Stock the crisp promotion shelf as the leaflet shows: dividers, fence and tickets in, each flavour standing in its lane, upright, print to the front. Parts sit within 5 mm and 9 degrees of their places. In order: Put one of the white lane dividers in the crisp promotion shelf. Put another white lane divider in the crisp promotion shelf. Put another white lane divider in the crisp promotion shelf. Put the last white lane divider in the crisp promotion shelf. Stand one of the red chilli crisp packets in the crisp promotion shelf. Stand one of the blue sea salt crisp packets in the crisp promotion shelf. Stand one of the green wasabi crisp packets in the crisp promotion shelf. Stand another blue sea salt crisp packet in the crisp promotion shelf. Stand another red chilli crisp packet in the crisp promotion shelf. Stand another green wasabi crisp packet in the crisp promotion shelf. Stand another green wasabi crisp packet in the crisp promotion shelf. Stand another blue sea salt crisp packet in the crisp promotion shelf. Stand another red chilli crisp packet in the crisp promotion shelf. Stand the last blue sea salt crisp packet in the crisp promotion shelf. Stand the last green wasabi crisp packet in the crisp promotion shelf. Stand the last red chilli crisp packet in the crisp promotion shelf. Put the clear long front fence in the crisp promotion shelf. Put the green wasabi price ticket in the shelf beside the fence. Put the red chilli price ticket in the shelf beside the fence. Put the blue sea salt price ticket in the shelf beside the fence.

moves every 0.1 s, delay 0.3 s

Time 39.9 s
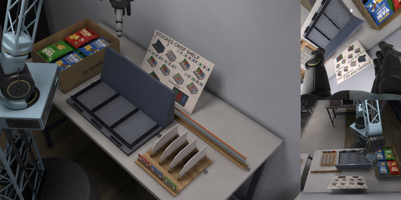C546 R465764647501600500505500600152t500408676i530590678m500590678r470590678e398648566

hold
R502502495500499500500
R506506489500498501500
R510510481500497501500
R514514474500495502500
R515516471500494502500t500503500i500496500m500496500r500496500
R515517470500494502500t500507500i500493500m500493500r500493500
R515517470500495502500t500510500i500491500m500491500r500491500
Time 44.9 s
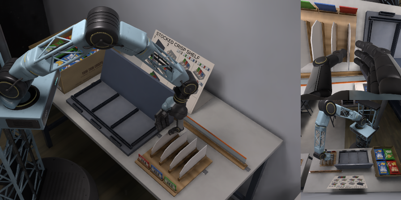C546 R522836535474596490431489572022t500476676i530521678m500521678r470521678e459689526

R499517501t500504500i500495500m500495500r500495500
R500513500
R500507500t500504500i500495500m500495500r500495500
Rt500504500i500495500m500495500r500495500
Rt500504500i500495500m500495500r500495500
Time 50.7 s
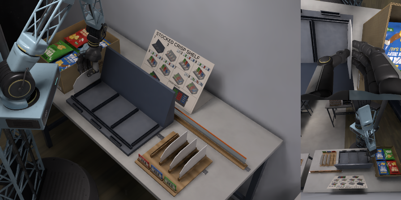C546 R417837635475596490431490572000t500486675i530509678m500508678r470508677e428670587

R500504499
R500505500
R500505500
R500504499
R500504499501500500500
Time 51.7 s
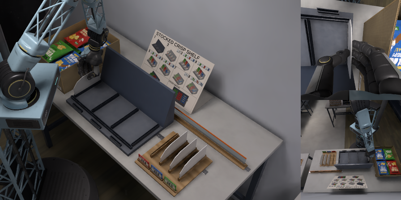C546 R417842634473596492433487573000t500486675i530509678m500508678r470508677e431673588

R500505500
R500503500
hold
R500502499
hold
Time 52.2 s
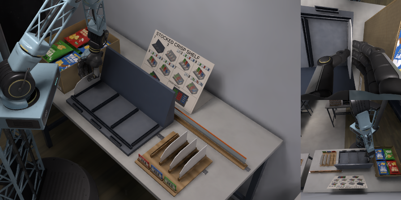C546 R417844635473596492433487573000t500487675i530509678m500508678r470508677e433675590

hold
R500501500t500503499i500498499m500498499r500498499
R500500500t500500501i500499500m500499500r500499500
Rt500499500i500501500m500501500r500501500
hold
Rt500499500i500501500m500501500r500501500
Rt500499500i500502500m500502500r500502500
Rt500495500i500505500m500505500r500505500
Rt500492500i500508500m500508500r500508500
Rt500494500r500507501
Rt500498500i500504500
hold
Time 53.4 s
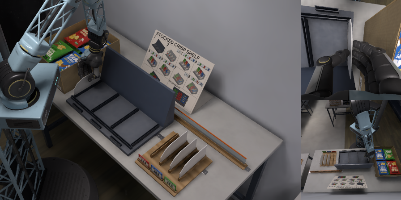C546 R417844634473596492433487573004t500484675i530512678m500511678r470511677e433675590

Rm500501500r500501500
R500496500r500501500
R500488500
R500480499
R501474498
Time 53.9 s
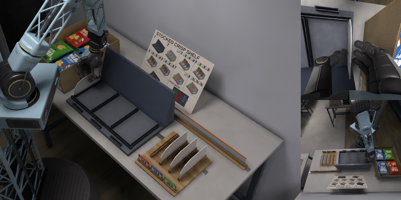C546 R417844634473596492433487573016t500479675i530518678m500518678r470518678e433675590

R506474494
R514477486499500500500
R524479477t500497500i500503500m500503500r500503500
R533478469
R539478463499499500500
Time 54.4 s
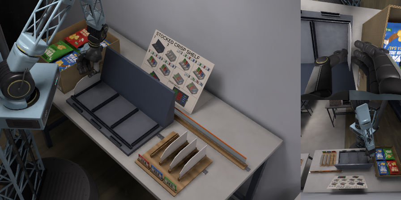C546 R418834633473596492432487573016t500479675i530518678m500518678r470518678e428667582

R542480460e494488471
R544483460e495491473
R544486459499500499500e499494474
R545489458
R545491458
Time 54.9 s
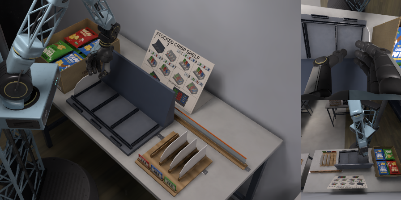C546 R436822616474596491432488572022t500476676i530521678m500521678r470521678e425660565

R545493458
R546495457
R546496458
R546497458
R545498458
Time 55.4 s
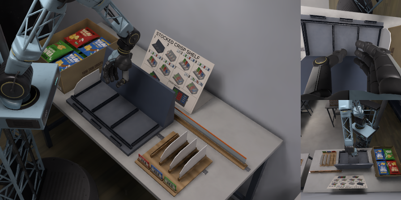C546 R461816593474596491432489572022t500476676i530521678m500521678r470521678e426659551

R545500458
R546501457
R546503457
R545505458
R545508458499499499500
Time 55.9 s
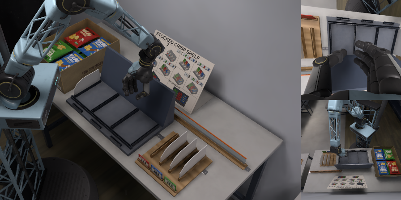C546 R483814571474596491432489572022t500476676i530521678m500521678r470521678e434664539

R545511458
R544515459e524525487
R542519460
R540522463
R534523468
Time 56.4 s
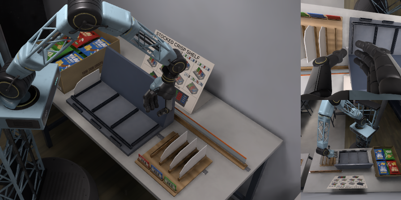C546 R511817545474596490431489572022t500476676i530521678m500521678r470521678e446675529

R525523477
R515522487
R506520495
R502516499
R500509500
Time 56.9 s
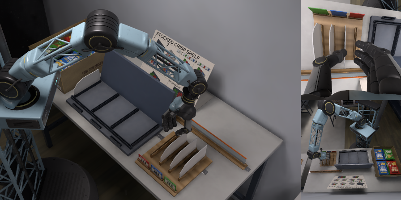C546 R530829526474596490431489572022t500476676i530521678m500521678r470521678e459691521

R500503500
hold
hold
hold
hold
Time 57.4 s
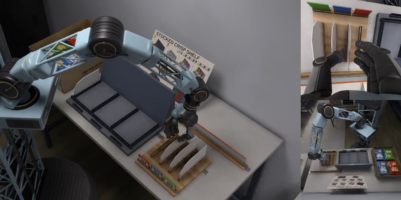C546 R532836524474596489431490572022t500476676i530521678m500521678r470521678e462695521

hold
R499506501
R499512501
R500517501
R500519501t500501500i500498500m500498500r500498500
R499518500t500504500i500495500m500495500r500495500
R500514500m500495500
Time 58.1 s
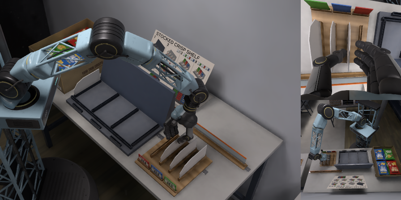C546 R532838525474596489431490572022t500476676i530521678m500521678r470521678e463697521

R500507500t500504500i500495500m500495500r500495500
Rt500504500i500495500m500495500r500495500
R500500500t500504500i500495500m500495500r500495500
Rt500504500i500495500m500495500r500495500
R500500500t500504501i500495500m500495500r500495500
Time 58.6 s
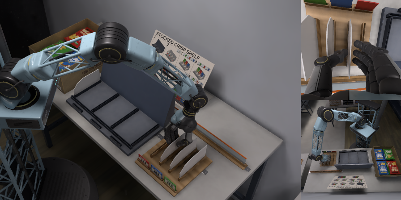C546 R532846525474596489431490572013t500480675i530516678m500516678r470516678e466702521

Rt500504501i500495500m500495500r500495500
Rt500505500i500496500m500496500r500496500
Rt500502499i500499499m500499499r500499499
Rt500505497i500497498m500498498r500499498
Rt500508496i500496498m500496498r500497498
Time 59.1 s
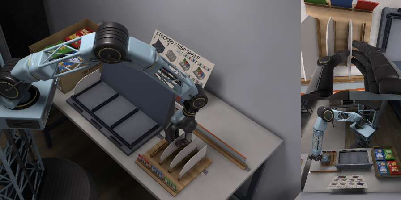C546 R532846525475596489431490572001t500485677i530510679m500509679r470509678e466702521

Ri500495498
R500498500
R500492500i500495498
R500485500t500508497
R499477501
R497472503
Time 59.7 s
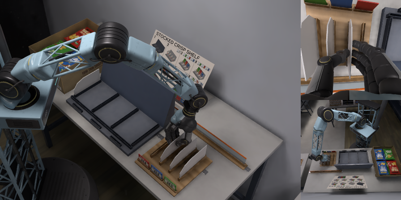C546 R532846525474596489431490572000t500486676i530509678m500508678r470508677e466701521

R490473509
R481477517
R471478528
R462477536
R457478540
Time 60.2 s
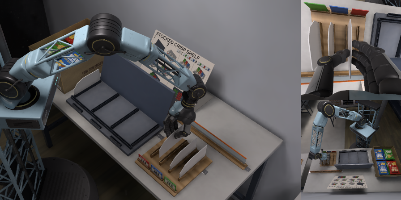C546 R529833528475596489431490572000t500486676i530509678m500508678r470508677e461693521

R455482541
R454486542
R454489543
R453491543
R453493542
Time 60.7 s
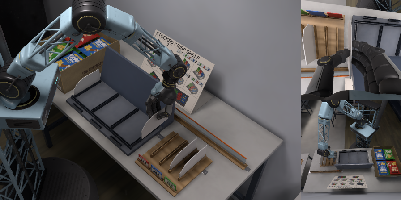C546 R507822548475596489431491572000t500486676i530509678m500508678r470508677e448676530

R453495542
R453497543e482486523
R453500543
R453503543
R453507542
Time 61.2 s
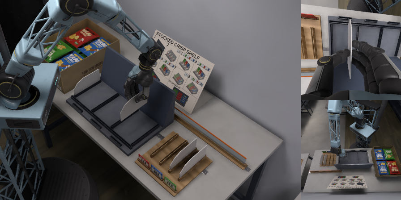C546 R481819572475596489431490572000t500486676i530509678m500508678r470508677e436665541

R454510541
R457516539
R461520536
R471522528
R480522518
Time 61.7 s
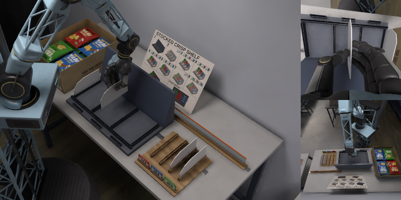C546 R456823595475596489431490572000t500486676i530509678m500508678r470508677e429661554

R490521509
R497518503
R499511500
R500505500
R500501500
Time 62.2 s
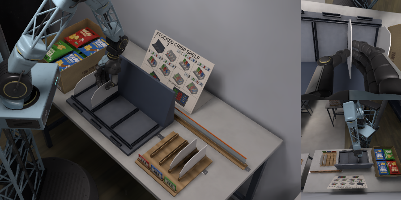C546 R444835607475596489431490572000t500486676i530509678m500508678r470508677e434666566

hold
hold
hold
hold
R500501500
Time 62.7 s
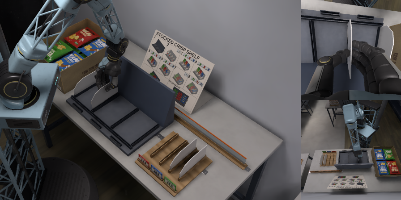C546 R444837607475596490431490572000t500486676i530509678m500508678r470508677e436668567

R500502499500501500500
R501504498500501501500
R501505498501501501500
R500505499
R499505500
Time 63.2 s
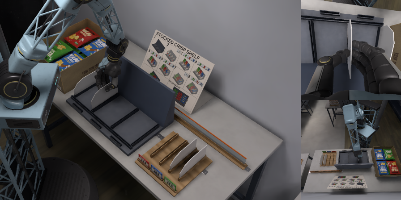C546 R444837607474596490432489572000t500486676i530509678m500508678r470508677e437669567

R500505500
R501505500
R500505500
R500505500
R500505500
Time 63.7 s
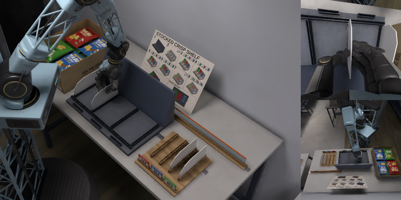C546 R444840606474596491432488573000t500486676i530509678m500508678r470508677e439671567

R500505499
R500505499
R499505500
R500504500
hold
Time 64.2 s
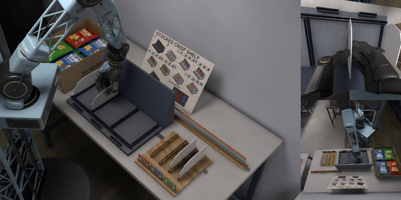C546 R444843606474596491432488573000t500486676i530509678m500508678r470508677e441673568

R500501500
hold
hold
Rt500504498i500497499m500498499r500499500
R500500500t500501500i500499500m500499500r500499500
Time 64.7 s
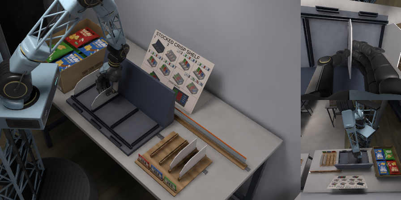C546 R444844606474596491432488573000t500486675i530509678m500508678r470508677e442674569

Rt500499500i500501500m500501500r500501500
Rm500501500
Rt500499500i500501500m500501500r500501500
Rt500499500i500502500m500502500r500502500
Rt500495500i500506500m500505500r500505500
Rt500492500i500508500m500508500r500508500
Rt500494500m500507500r500507500
Rt500498500
hold
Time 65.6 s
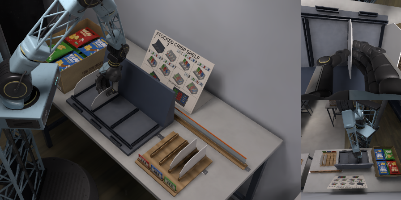C546 R444845606474596491432488573004t500484676i530512678m500511678r470511678e442674569

Rr500501500
hold
R500496500
R500488500
R500480499
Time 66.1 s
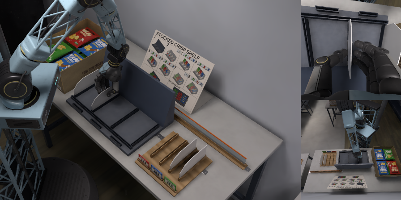C546 R444845606474596491432488573016t500479676i530518678m500518678r470518678e442674569

R501475498
R506474494
R514476487
R524478478t500498500i500503500m500503500r500503500e490489481
R534478468499499500500t500497500
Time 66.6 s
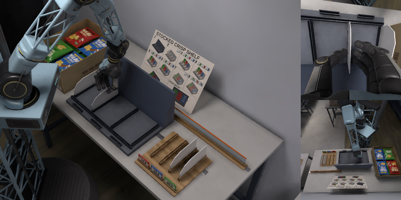C546 R444838606474596491432489573016t500479676i530518678m500518678r470518678e437669565

R540478462r500503500
R543481459
R545486458
R546489458499499499500
R547492458
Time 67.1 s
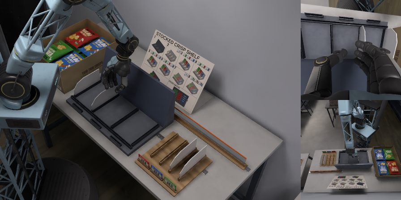C546 R459824592474596490432489572021t500477676i530521678m500521678r470521678e431662553

R547494458
R547496457
R547497457
R546498457
R546500458
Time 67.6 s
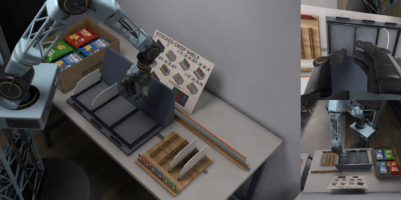C546 R484818569474596490431489572022t500476676i530521678m500521678r470521678e435665540

R546502458
R547504457
R546506457
R545510458
R544515460
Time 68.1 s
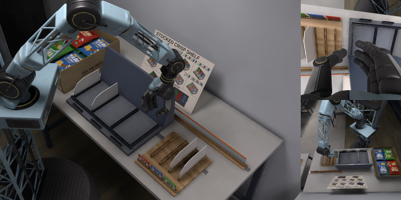C546 R509817545474596489431489572022t500476676i530521678m500521678r470521678e445674529

R542520461
R536522466
R526523475
R516522485
R508521494
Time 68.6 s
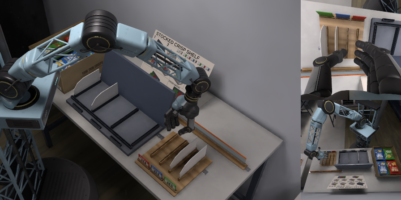C546 R534823522474596489431489572022t500476676i530521678m500521678r470521678e458691519

R503516499
R500509501
R500503501
hold
hold
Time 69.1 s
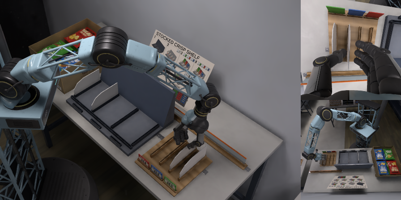C546 R542834514474596489431490572022t500476676i530521678m500521678r470521678e465703515

R500500500
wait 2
R500506500
R499512501
R499517501
R500519501t500502500i500498500m500498500r500499500
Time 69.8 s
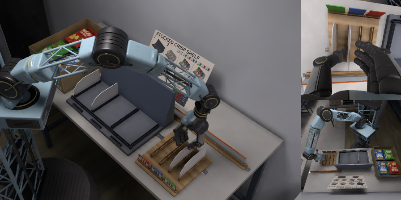C546 R542835514475596489431490572022t500476676i530521678m500521678r470521678e466703515

R500518500t500505500i500495500m500495500r500496500e506510503
R500514500t500505500i500495500m500495500
R499508500t500505500i500494500m500495500r500496500
Rt500505500i500494500m500495500r500496500
Rt500505500i500494500m500495500r500496500
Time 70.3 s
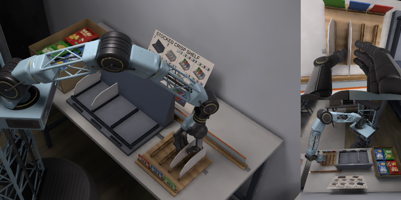C546 R542845514475596489431490572017t500479676i530519678m500518678r470519678e468708516

Rt500505500i500494500m500494500r500496500
Rt500505500i500494500m500494500r500495500
Rt500505500m500495500r500495500
Rt500500499i500499499r500495500
Rt500500499m500499499r500495500
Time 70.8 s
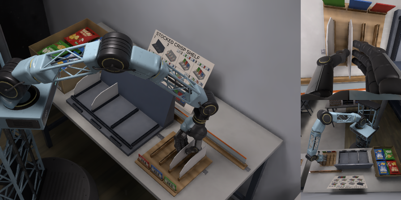C546 R542846514475596489431490572003t500485676i530511679m500511678r470514678e469709516

Rt500505498i500496498m500497498r500500499
Rt500509497i500494498m500496498r500500499
R500499500t500512496i500493498m500495498r500499498
R500493500r500498499
R500486500t500510496m500494498
R500478501
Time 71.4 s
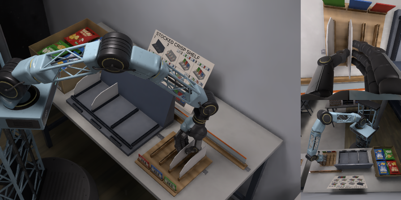C546 R542846514475596489431490572000t500486676i530509678m500508678r470509677e469709516

R498474502
R492474507
R484478514
R476479523
R468479532501500501500
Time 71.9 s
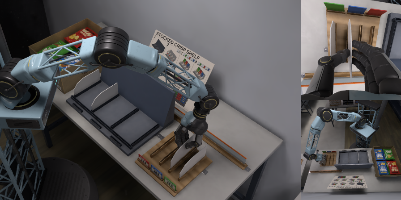C546 R542837515475596489431490572000t500487676i530508678m500509678r470510677e466703516

R462481538
R460484540500500501500i500496498r500496498
R459488541
R458490541
R456493541
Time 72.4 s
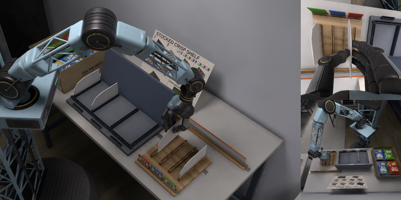C546 R525826531475596489431490572000t500487676i530508678m500509678r470510677e457687522

R456494541
R456496541
R455499539
R455503537
R455507536
